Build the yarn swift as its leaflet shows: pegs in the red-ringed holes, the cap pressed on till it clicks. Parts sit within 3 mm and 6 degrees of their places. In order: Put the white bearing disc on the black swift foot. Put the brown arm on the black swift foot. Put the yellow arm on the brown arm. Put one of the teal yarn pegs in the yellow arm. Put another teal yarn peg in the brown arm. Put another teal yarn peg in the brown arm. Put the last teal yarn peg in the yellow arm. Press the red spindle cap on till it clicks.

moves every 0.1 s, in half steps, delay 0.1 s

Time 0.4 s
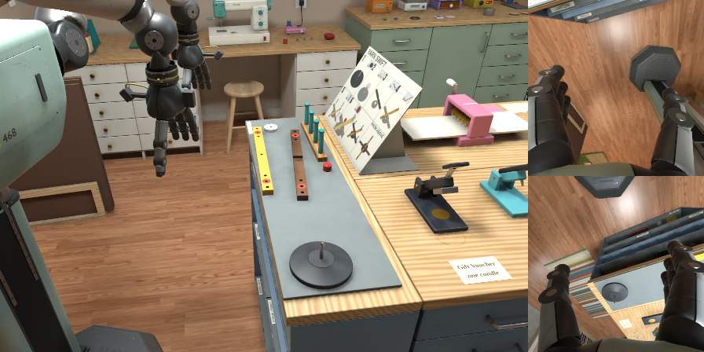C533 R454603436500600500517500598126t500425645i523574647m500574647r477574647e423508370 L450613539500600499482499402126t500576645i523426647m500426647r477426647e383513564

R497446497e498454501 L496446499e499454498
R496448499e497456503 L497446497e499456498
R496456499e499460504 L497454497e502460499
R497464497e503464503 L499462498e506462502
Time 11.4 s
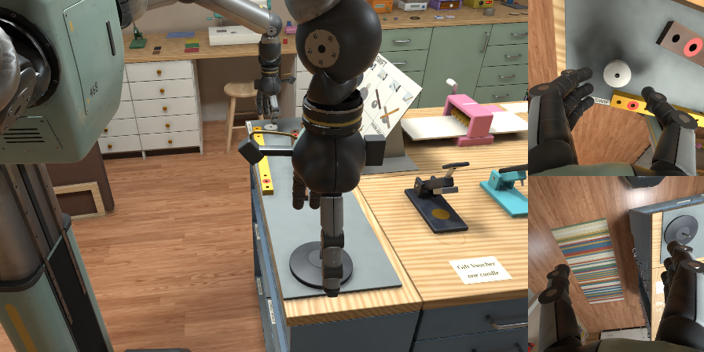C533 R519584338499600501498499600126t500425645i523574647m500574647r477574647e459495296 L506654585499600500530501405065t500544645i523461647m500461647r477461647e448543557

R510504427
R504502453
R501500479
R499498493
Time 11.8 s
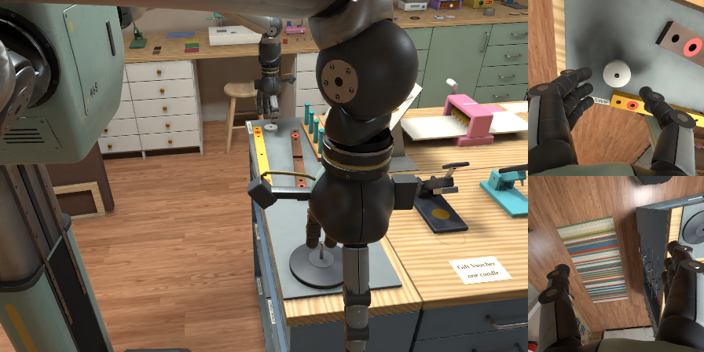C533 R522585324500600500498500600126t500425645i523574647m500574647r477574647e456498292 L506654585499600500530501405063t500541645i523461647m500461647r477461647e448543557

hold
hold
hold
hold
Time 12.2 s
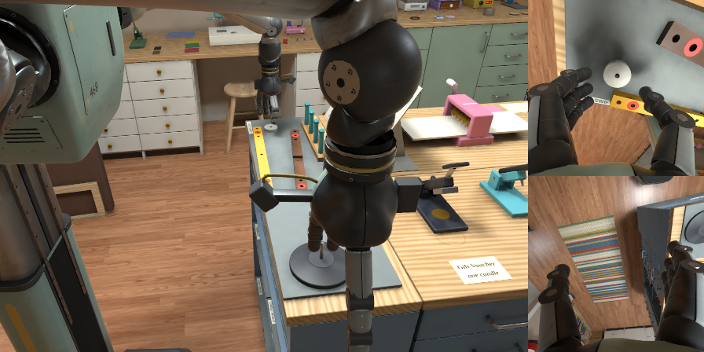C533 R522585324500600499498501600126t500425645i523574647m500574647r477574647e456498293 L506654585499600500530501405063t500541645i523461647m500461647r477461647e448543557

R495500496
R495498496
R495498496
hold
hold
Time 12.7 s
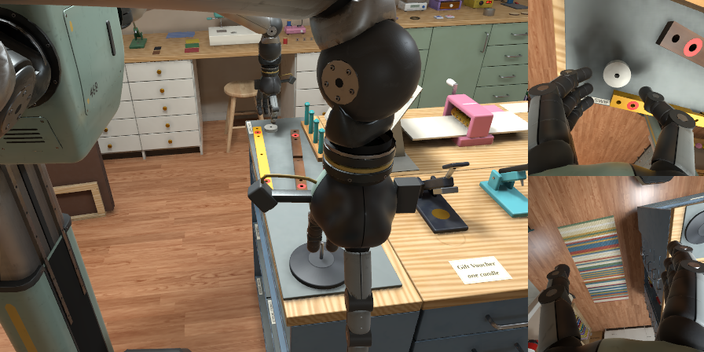C533 R521585323500600499498501600126t500425645i523574647m500574647r477574647e456498292 L506654585499600500530501405063t500541645i523461647m500461647r477461647e448543557

hold
L500508500
L503522499499500497500
L503532499
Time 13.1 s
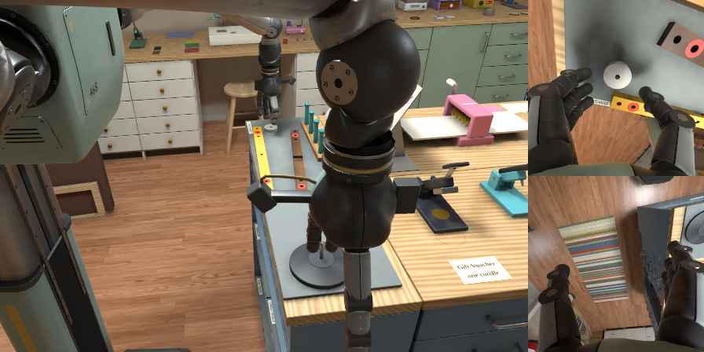C533 R521585323500600499498501600126t500425645i523574647m500574647r477574647e456498292 L507657585500600500530500405063t500541645i523461647m500461647r477461647e449544557

L502536501
L500534500
L499524497
L496512498
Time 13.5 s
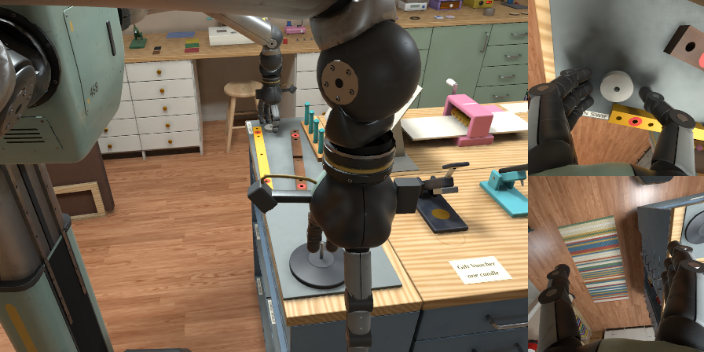C533 R521585323500600499498501600126t500425645i523574647m500574647r477574647e456498292 L507664585500600500530500405063t500541645i523461647m500461647r477461647e452548555

hold
hold
Lt500498500i500502500m500502500r500502500
Lt500495500i500505500m500505500r500505500
Lt500491500i500509500m500509500r500509500
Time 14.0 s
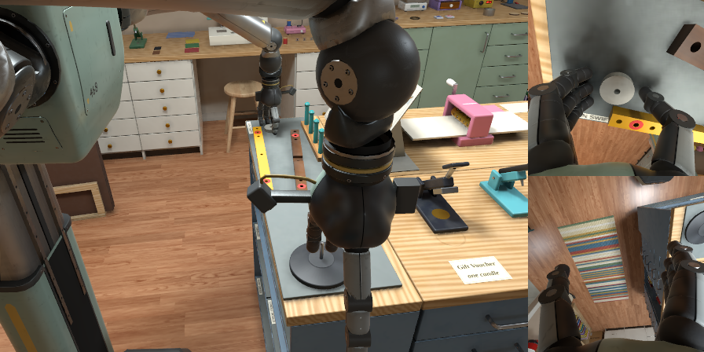C533 R521585323500600499498501600126t500425645i523574647m500574647r477574647e456498292 L507665585500600500530500405062t500541645i523461647m500461647r477461647e452548555

Lt500489500i500511500m500511500r500511500
Lt500488500i500512500m500512500r500512500
Lt500496499i500502499m500502499r500502499
Lt500485496i500507498m500507498r500507498
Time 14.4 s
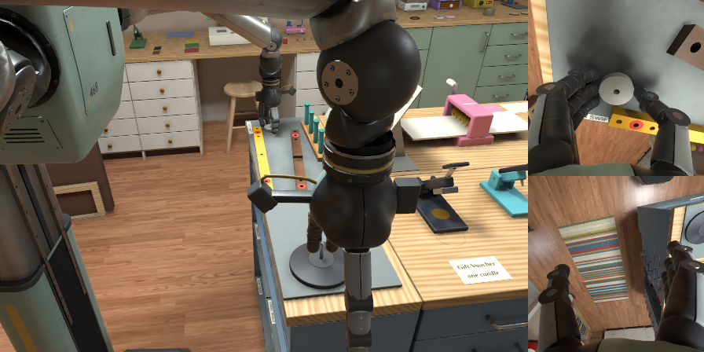C533 R521585323500600499498501600126t500425645i523574647m500574647r477574647e456498292 L507665585500600500530500405043t500531645i523473647m500471647r477473647e452548555

Lt500473490i500511497m500515496r500511497
Lt500467486i500516496m500521495r500516496
Lt500471487m500524493r500513496
Lt500470487i500513497m500529492r500516496
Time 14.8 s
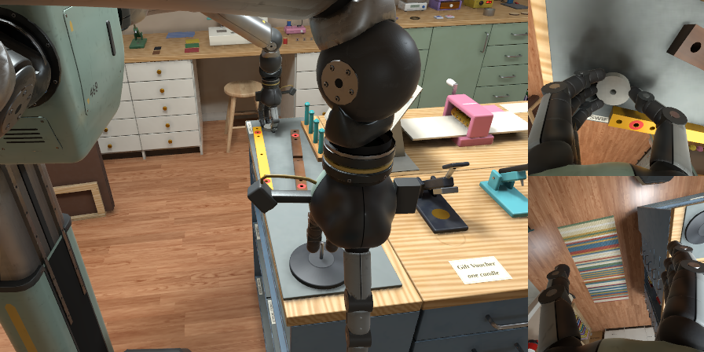C533 R521585323500600499498501600126t500425645i523574647m500574647r477574647e456498292 L507665585500600500530500405040t500525644i523479645m500468647r477477645e452548555

Lt500471488r500515496
Lt500472488
Lt500473489i500511496m500528492r500514496
Lt500474489m500527492r500512496
Lt500475490i500509497m500526493
L500498500t500475491
Lt500476491r500511496
hold
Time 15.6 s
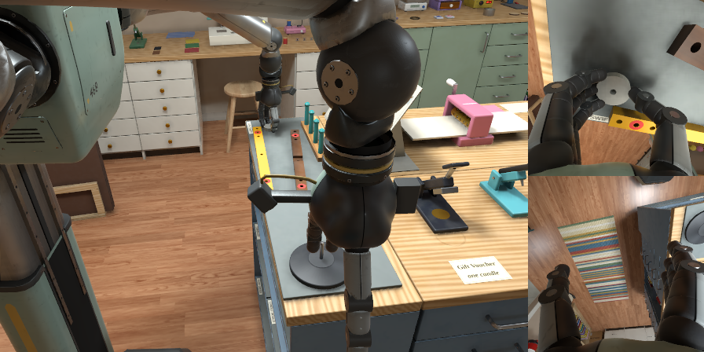C533 R521585323500600499498501600126t500425645i523574647m500574647r477574647e456498292 L508665586500600500530500405040t500526644i523479645m500468647r477478645e453548555

Li500508497m500525493r500510497
Lt500476491
L497488496m500524493
L497470496i500508498
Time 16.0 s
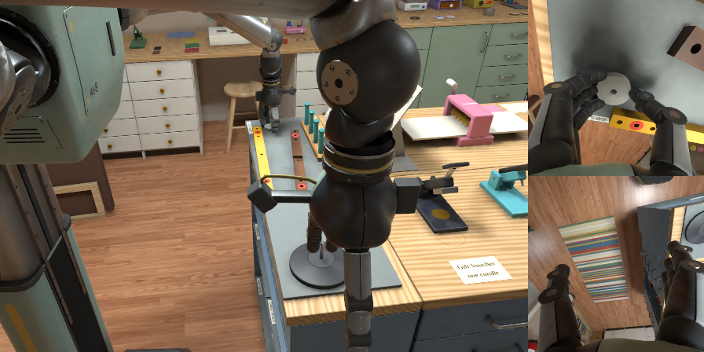C533 R521585323500600499498501600126t500425645i523574647m500574647r477574647e456498292 L508664585500600500530500405040t500526644i523479645m500469647r477478645e452548555

L500458482
L503454453500498500500
L506462423500494500500
L509476402500494500500
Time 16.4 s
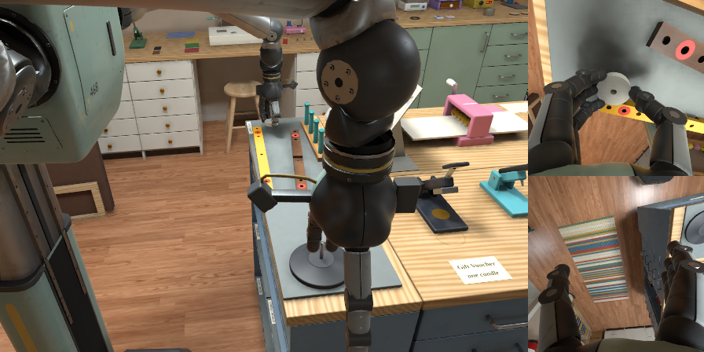C533 R521585324500600499498501600126t500425645i523574647m500574647r477574647e456498292 L509656576501600500532500405040t500526644i523479645m500468647r477478645e447543558

L510484394500494500500
L512486391500494500500e512488497
L510488390499494502500
L512488391499494502500t500477492
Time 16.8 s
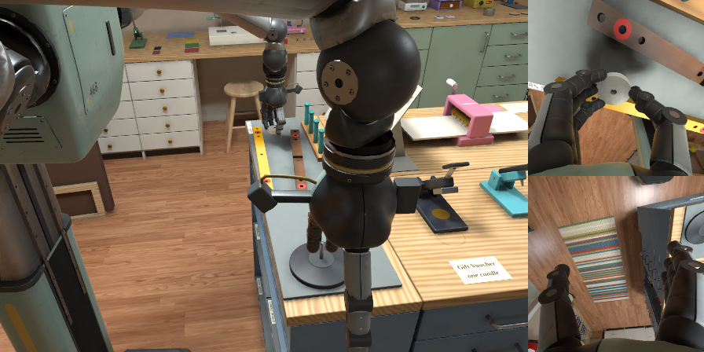C533 R521585323500600499498501600126t500425645i523574647m500574647r477574647e456498292 L512653553500600500536500407040t500526644i523479645m500468647r477478645e448541558

L510488394500494500500
L510486394500494500500
L509486393498494499500
Re503500504 L511486392498494499500e550494473
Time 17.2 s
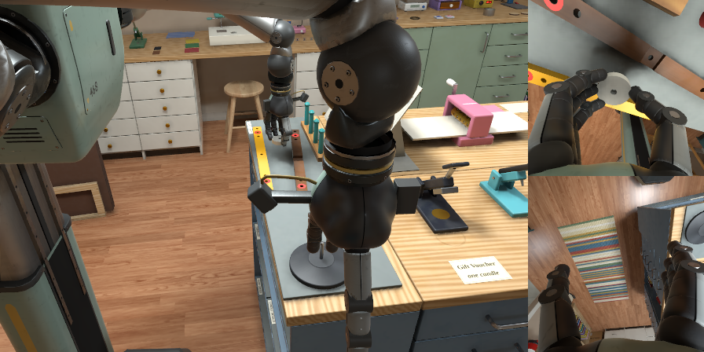C533 R521585323500600499498501600126t500425645i523574647m500574647r477574647e456498292 L515650530501600500541500409040t500526644i523480645m500469647r477478645e454541555

L511488392500494500500e559490468
L512486395500494500500
L510488396499494502500
L511488392499494502500
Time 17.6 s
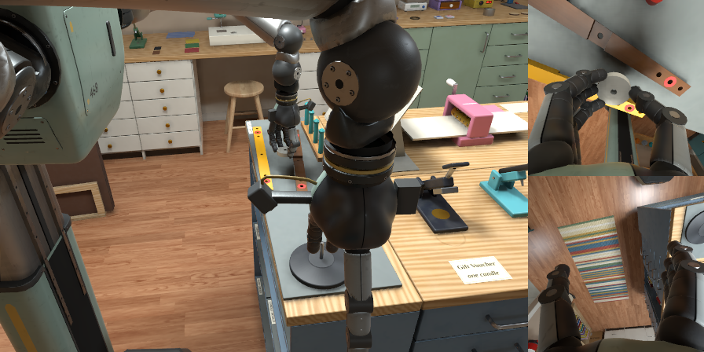C533 R521585323500600499498501600126t500425645i523574647m500574647r477574647e456498292 L518648505500600500545500411040t500526644i523480645m500469647r477478645e467540547

L512488395500494500500t500478492
L510486394500494500500
L510488394500494500500
L512488395501494498500e562498430
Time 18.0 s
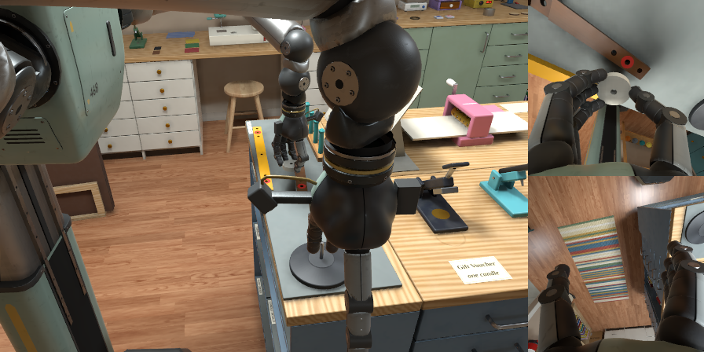C533 R521585323500600499498501600126t500425645i523574647m500574647r477574647e456498292 L520646482500600500549500413040t500527644i523480645m500469647r477478645e481540535

L512488395501494498500e560498425
L512486395500494500500e556500420
L513486393500494500500e552502414
L513486393498494499500e547502414
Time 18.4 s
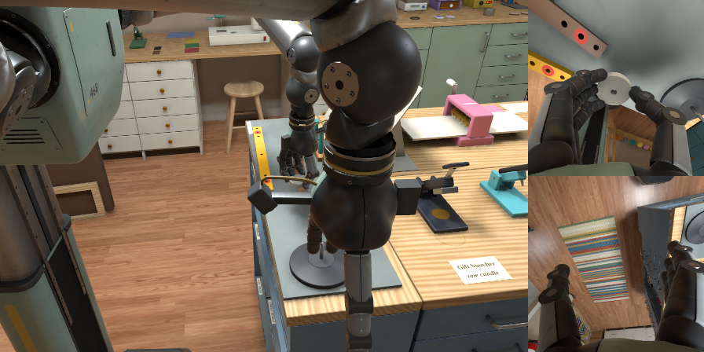C533 R521585323500600499498501600126t500425645i523574647m500574647r477574647e456498292 L524643458500600500553500415040t500527644i523480645m500469647r477478645e493540518

L511488397498494499500
L511488397501494498500
L511488397501494498500e531484397
L512486395498494499500e523478391
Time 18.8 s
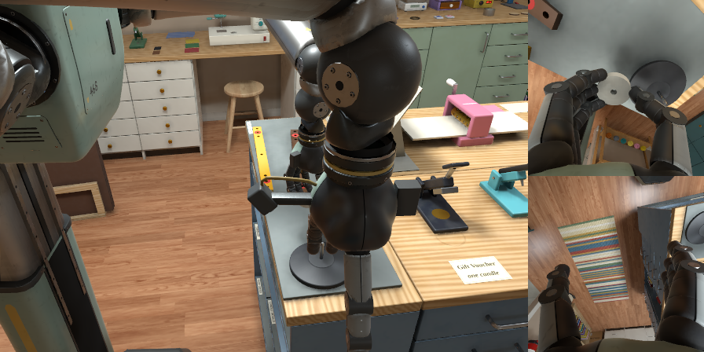C533 R521585323500600499498501600126t500425645i523574647m500574647r477574647e456498292 L526641434500600500557500418040t500527644i523480645m500469647r477478645e501539497

L511488401500494500500
L511492403498494499500e508494400
Re506502507 L507506428e504494418
L504518464499498497500
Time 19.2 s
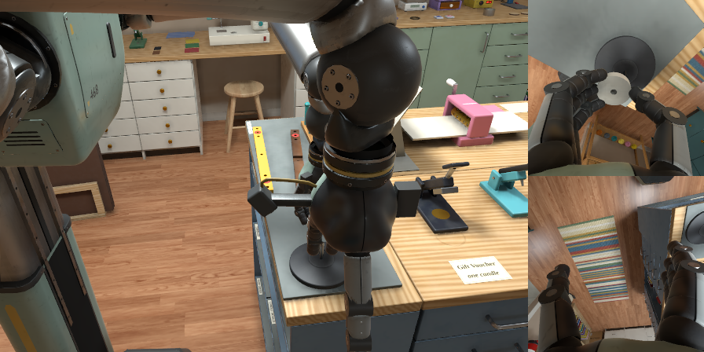C533 R521586323500600500498500600126t500425645i523574647m500574647r477574647e456498292 L529640414500600500560500420040t500527644i523480645m500469647r477478645e504537477

L501522489
hold
hold
L497498501500500500500
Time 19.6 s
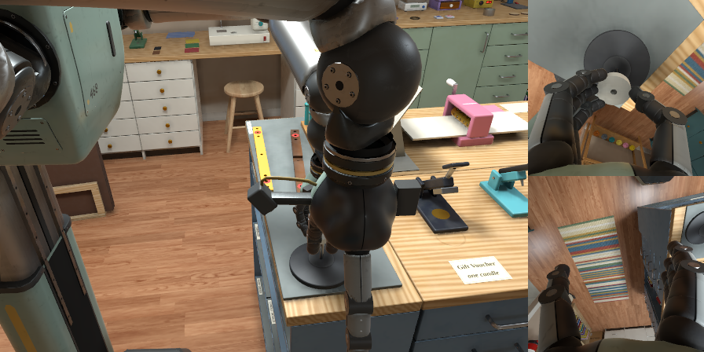C533 R521585323500600499498501600126t500425645i523574647m500574647r477574647e456497292 L529643412500600500561499421040t500527644i523480645m500469647r477478645e504538475

hold
L497498501
L499500502
L501504503502500501500
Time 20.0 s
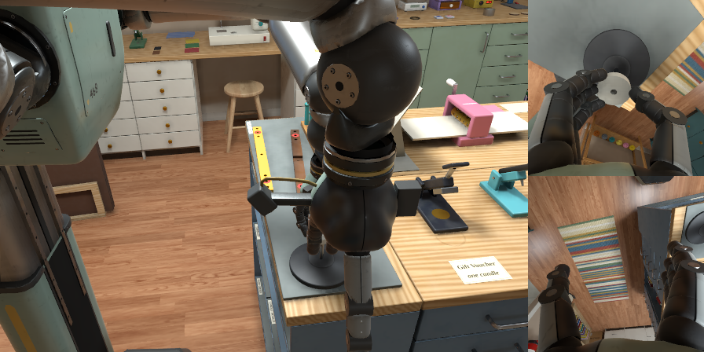C533 R521585323500600500498500600126t500425645i523574647m500574647r477574647e456497292 L529644412500600500561500421040t500527644i523480645m500469647r477478645e504538474

L501508503
L502508501502500501500
L503508499
L500508500
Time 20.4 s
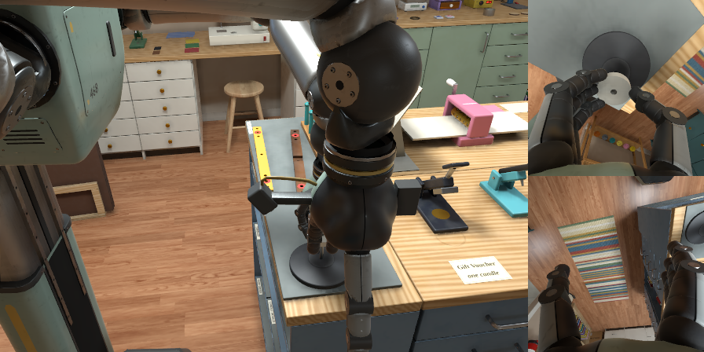C533 R521585323500600500498500600126t500425645i523574647m500574647r477574647e456497292 L530646412499600501561502421040t500527644i523480645m500469647r477478645e504540472

L499510502t500479493i500508497
L498510504500500500500
L496510503
L496510503
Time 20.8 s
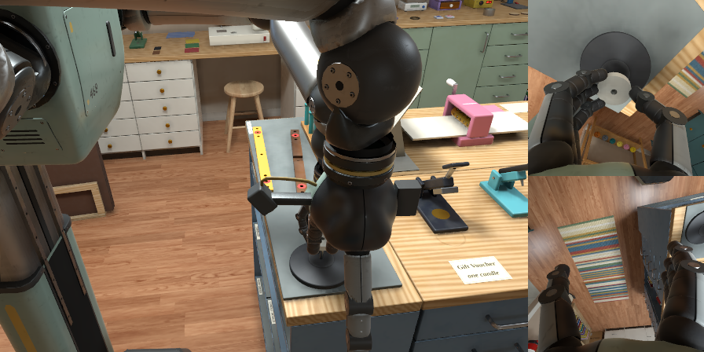C533 R521585323500600500498500600126t500425645i523574647m500574647r477574647e456497292 L530648412499600502561502421040t500527644i523480645m500469647r477479645e504541471

L499510502500500500500
L497510501
L497508501
L497508501
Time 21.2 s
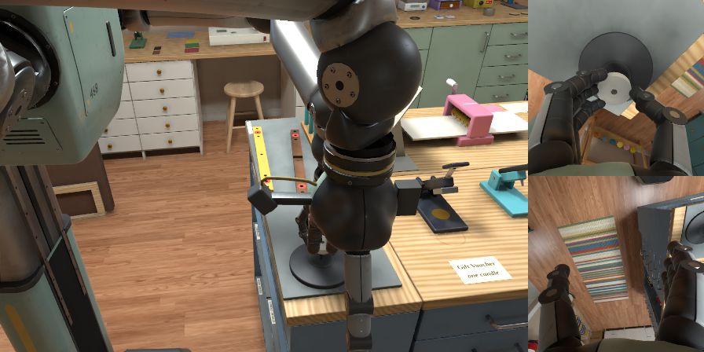C533 R521585323500600500498500600126t500425645i523574647m500574647r477574647e456497292 L530651412499600502561502421040t500527644i523480645m500469647r477479645e504543471

L497510501
L497510501
L497510501
L497510501
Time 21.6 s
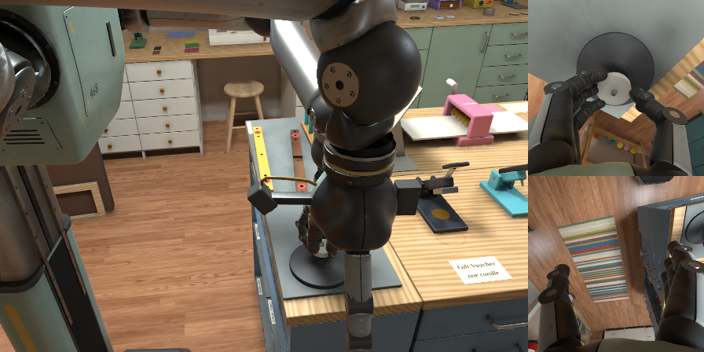C533 R521585323500600500498500600126t500425645i523574647m500574647r477574647e456497292 L530653412499600502561502421040t500527644i523480645m500469647r477479645e503545470

L497508501
L497510501
L497510501
L497510501
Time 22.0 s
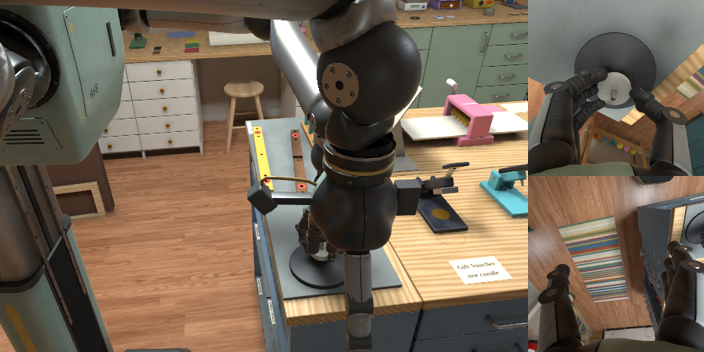C533 R521585323500600500498500600126t500425645i523574647m500574647r477574647e456497292 L530656412499600502561502421040t500527644i523480645m500469647r477479645e503546470

L497510501
L497510501
L497510501
L497508501
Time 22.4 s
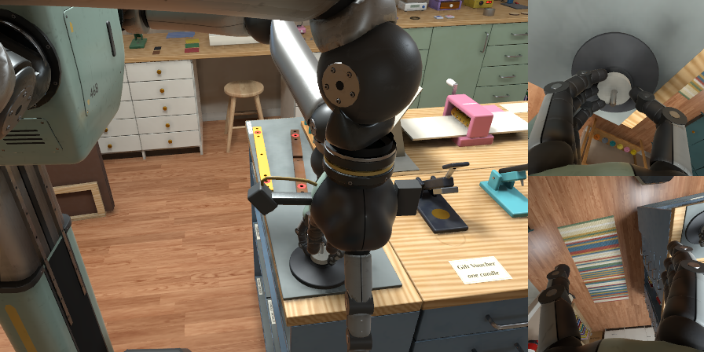C533 R521585323500600500498500600126t500425645i523574647m500574647r477574647e456497292 L530658412499600502561502421040t500527644i523480645m500469647r477479645e503548469

L497506501
hold
hold
L499498502
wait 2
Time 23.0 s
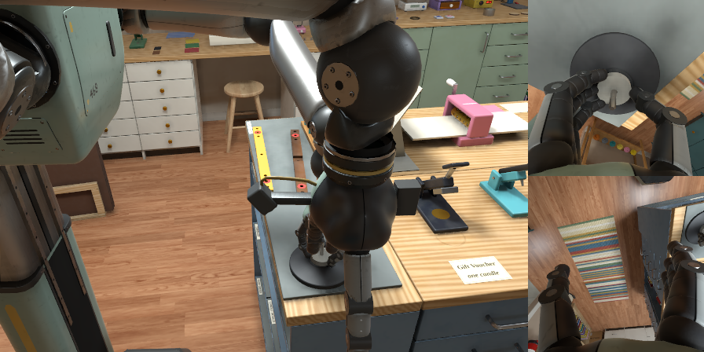C533 R521585323500600500498500600126t500425645i523574647m500574647r477574647e456497292 L530659412499600502561502421042t500528645i523479645m500468647r477478646e503548469

hold
Lt500479494i500507498m500522494r500509497
Lt500490498i500503499m500511498r500504499
Lt500501500i500500501m500500501r500500501
Li500499500m500499500r500499500
hold
Lt500501499i500499499m500500499r500499499
L496500503t500501500m500499500r500499500
Lt500506500i500494500m500495500r500494500
Lt500509501i500485501m500491500r500486501
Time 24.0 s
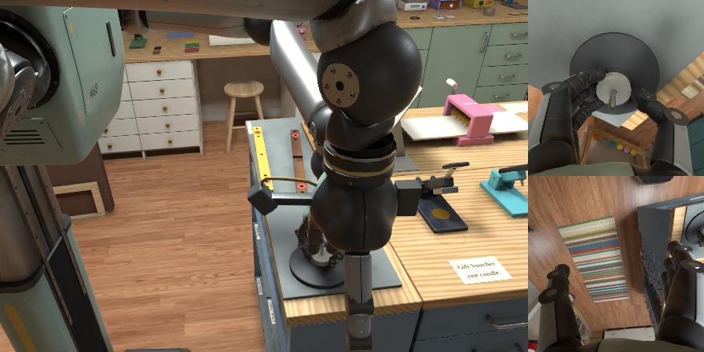C533 R521585323500600500498500600126t500425645i523574647m500574647r477574647e456497292 L530659412499600502561502421047t500530644i523477645m500466647r477476645e503549469

Li500482501m500492500r500483501
Lt500506500i500488501m500497500r500490501
Li500496501m500501500r500497501
Lm500503500r500501500
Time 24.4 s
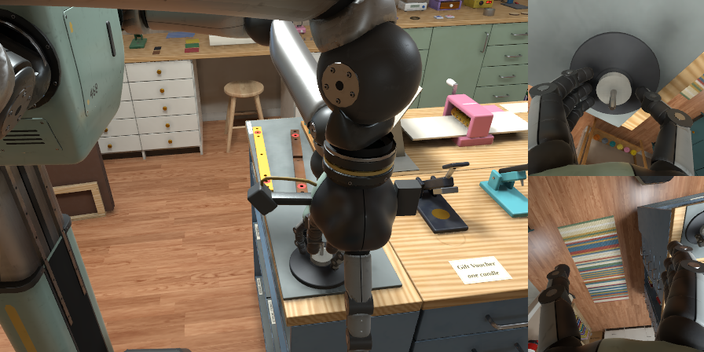C533 R521585323500600500498500600126t500425645i523574647m500574647r477574647e456497292 L530659412499600502561502421061t500538645i523462646m500459647r477462647e503549469

L499486502m500503500
L498468504t500499500m500501500
L497454521500496500500t500496500i500504500m500503500r500504500
L495444548500488500500t500495500i500505500m500505500r500505500
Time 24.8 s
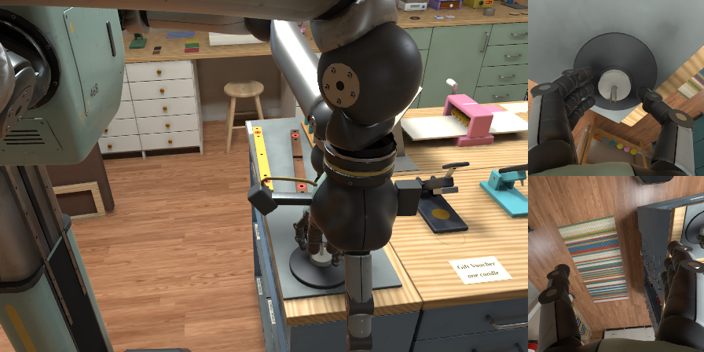C533 R521585323500600500498500600126t500425645i523574647m500574647r477574647e456497292 L530653413499600502562502422058t500538645i523463647m500462647r477463647e503545472

L494456579499480502500t500495500i500505500r500505500
L493478599497476501500i500504500m500505500r500504500
L492494609500474500500t500497500m500502500r500502500
L494496610500472500500t500489498i500506499m500506499r500506499
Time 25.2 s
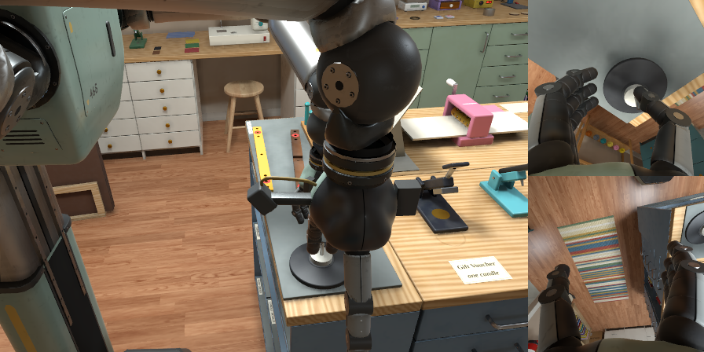C533 R521585323500600500498500600126t500425645i523574647m500574647r477574647e456497292 L530648433499600501575502433049t500533645i523468647m500467647r477468647e502541493

L493496607500472500500t500499500i500501500m500501500r500501500
L492496609500472500500t500501500m500502500
L492498609500472500500
L492498609500472500500i500499500e464494580
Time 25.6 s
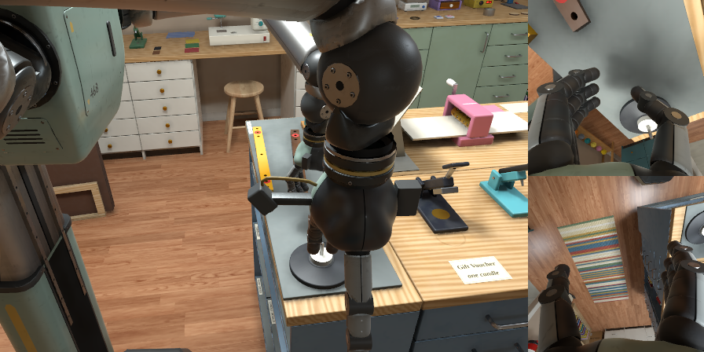C533 R521585323500600500498500600126t500425645i523574647m500574647r477574647e456497292 L529647457499600501587501451045t500531645i523470647m500469647r477470647e495540513

L494498610500472500500r500499500e460492574
L495496608498472499500e456492574
L493496607498472499500
L494498610500472500500
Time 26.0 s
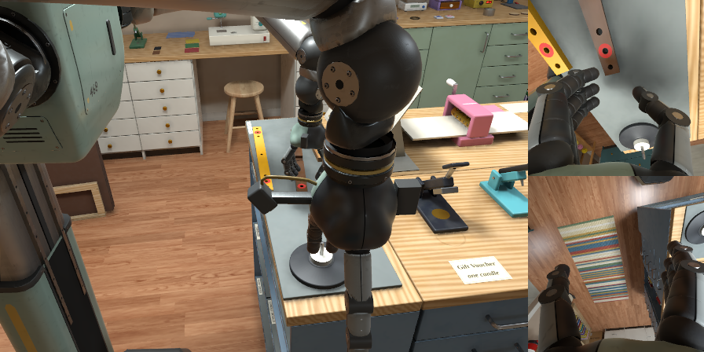C533 R521585323500600500498500600126t500425645i523574647m500574647r477574647e456497292 L528647481500600500596500471045t500532645i523469647m500469647r477469647e485538530

L494498610500472500500
L495496608500472500500
L493502603500474500500
L493508594500476500500
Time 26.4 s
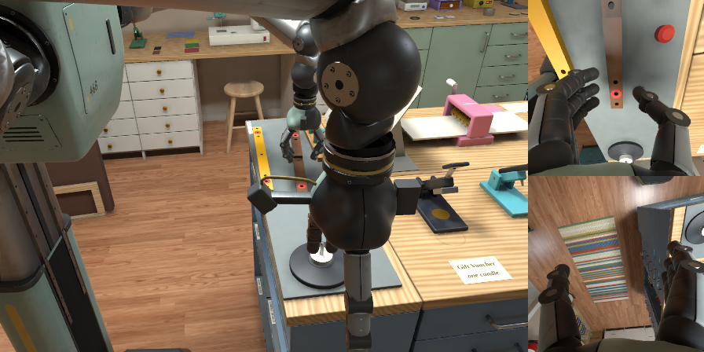C533 R521585323500600500498500600126t500425645i523574647m500574647r477574647e456497292 L527647505500600499600500491045t500532645i523469647m500469647r477469647e473539542

L495518566500482500500
L498530532
L499526506
L499512497
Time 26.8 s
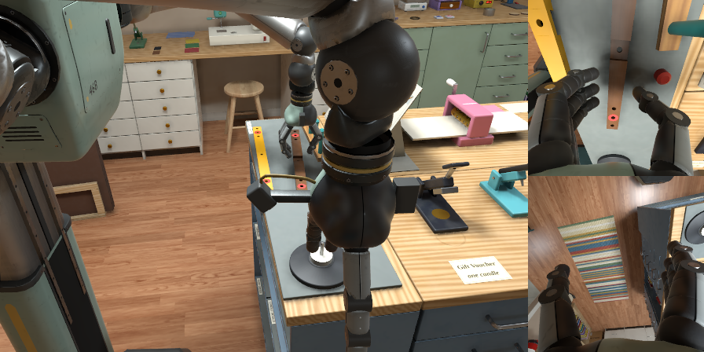C533 R521585323500600499498501600126t500425645i523574647m500574647r477574647e456497292 L527652514499600499600501499045t500532645i523469647m500469647r477469647e470542545

hold
hold
hold
hold
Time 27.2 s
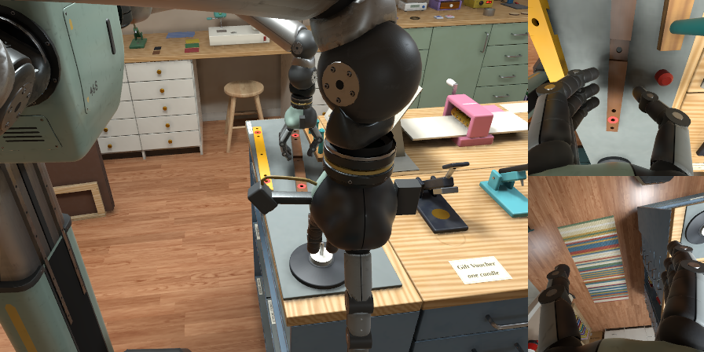C533 R521585323500600499498501600126t500425645i523574647m500574647r477574647e456497292 L527652514499600499600501499045t500532645i523469647m500469647r477469647e470542545

hold
L499498502
hold
hold
L496500498
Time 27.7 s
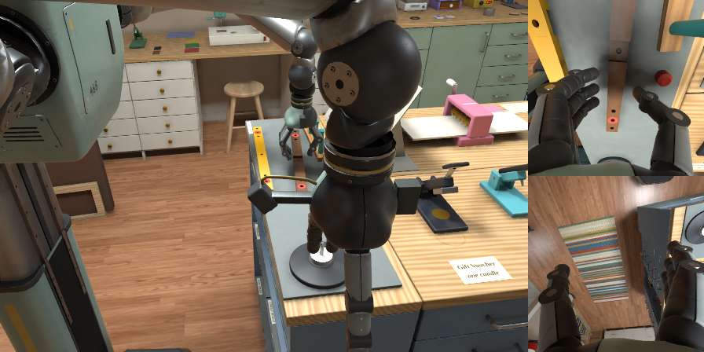C533 R521585323500600499498501600126t500425645i523574647m500574647r477574647e456497292 L527652514499600499600501499045t500532645i523469647m500469647r477469647e470542545

L498510495501500498500
L497524492
L497538492503498499500
L499546493e520516481
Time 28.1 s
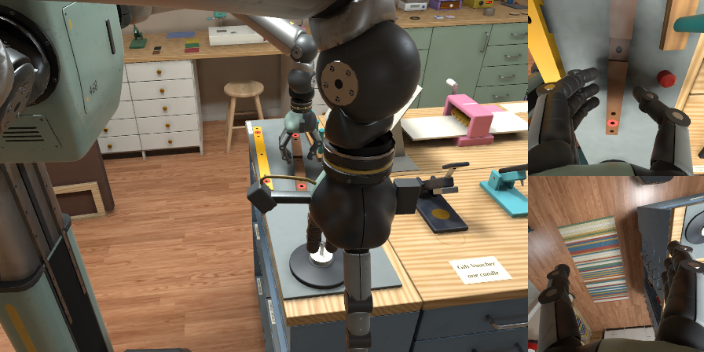C533 R521585323500600499498501600126t500425645i523574647m500574647r477574647e456497292 L527658513500600500600500500045t500532645i523469647m500469647r477469647e472545543

L500540496
L498528499
L496514500
hold
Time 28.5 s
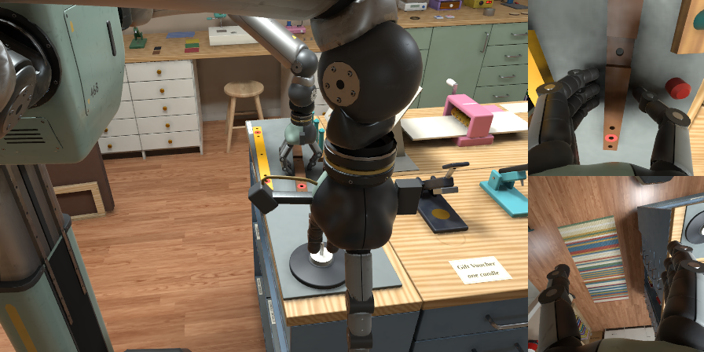C533 R521585323500600499498501600126t500425645i523574647m500574647r477574647e456497292 L527665512500600501600500500045t500532645i523469647m500469647r477469647e474547541

hold
Lt500499500i500502500m500502500r500502500
Lt500495500i500506500m500506500r500505500
Lt500492500i500509500m500509500r500509500
Lt500489500i500511500m500511500r500511500
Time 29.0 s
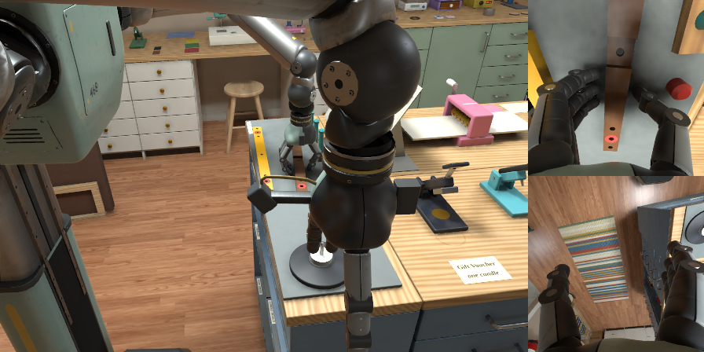C533 R521585323500600500498501600126t500425645i523574647m500574647r477574647e456497292 L527665512500600501600500500041t500530645i523472647m500472647r477472647e474547541

Lt500489500i500507500m500506500r500511500
Lt500496500i500506500m500506500r500505500
Lt500495499i500503499m500504499r500503499
Lt500483493i500510496m500511496r500509496
